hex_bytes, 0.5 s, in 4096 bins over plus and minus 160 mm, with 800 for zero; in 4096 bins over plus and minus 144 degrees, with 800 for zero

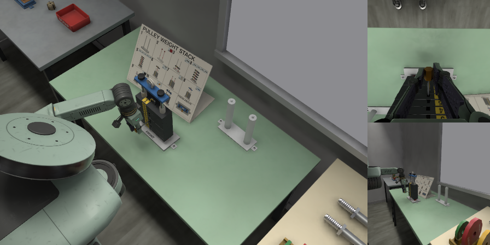R -212 1290 870, 9 99 8, -69 0 72, 20. Base. Camera 1418, -1 82 57, 100 1 0

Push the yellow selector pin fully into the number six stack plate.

7AF7FA80D800800800FE5800800800
